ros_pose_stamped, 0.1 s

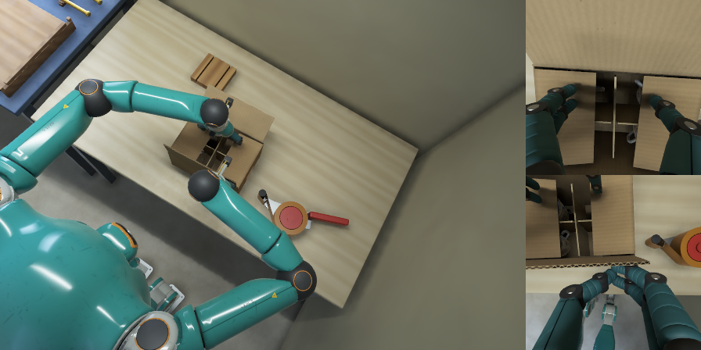R 448 -86 937, 32 6 -95, 18 -98 0, 0, tips 0 -3 144, 12 5 146, -12 5 146. L 590 26 886, 20 6 -98, 19 -98 -2, 103, tips 0 61 146, 12 -59 147, -12 -60 146. Base. Camera 214 -278 1991, 30 10 -95, 61 -79 11
right_pose: {position: {x: 0.4480, y: -0.0863, z: 0.9374}, orientation: {x: -0.982, y: -0.089, z: -0.165, w: 0.015}}
right_gripper: {position: 0.0000}
right_thumb: {thumb_x: 0.0000, thumb_y: -0.0034, thumb_z: 0.1439}
right_index: {index_x: 0.0115, index_y: 0.0053, index_z: 0.1460}
right_middle: {middle_x: -0.0115, middle_y: 0.0047, middle_z: 0.1458}
left_pose: {position: {x: 0.5902, y: 0.0260, z: 0.8856}, orientation: {x: -0.990, y: -0.093, z: -0.101, w: 0.019}}
left_gripper: {position: 0.1031}
left_thumb: {thumb_x: 0.0000, thumb_y: 0.0608, thumb_z: 0.1456}
left_index: {index_x: 0.0115, index_y: -0.0588, index_z: 0.1465}
left_middle: {middle_x: -0.0115, middle_y: -0.0600, middle_z: 0.1464}
base: {forward: 0.0000, left: 0.0000, turn_left: 0.000}

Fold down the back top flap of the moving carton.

right_pose: {position: {x: 0.4887, y: -0.0788, z: 0.9352}, orientation: {x: -0.982, y: -0.090, z: -0.167, w: 0.015}}
right_thumb: {thumb_x: 0.0000, thumb_y: -0.0025, thumb_z: 0.1432}
right_index: {index_x: 0.0115, index_y: 0.0042, index_z: 0.1457}
right_middle: {middle_x: -0.0115, middle_y: 0.0041, middle_z: 0.1454}
left_pose: {position: {x: 0.5895, y: 0.0273, z: 0.8817}, orientation: {x: -0.991, y: -0.092, z: -0.098, w: 0.019}}
left_gripper: {position: 0.1046}
left_thumb: {thumb_x: 0.0000, thumb_y: 0.0614, thumb_z: 0.1456}
left_index: {index_x: 0.0115, index_y: -0.0588, index_z: 0.1468}
left_middle: {middle_x: -0.0115, middle_y: -0.0614, middle_z: 0.1465}
base: {forward: 0.0002, left: 0.0000, turn_left: 0.000}
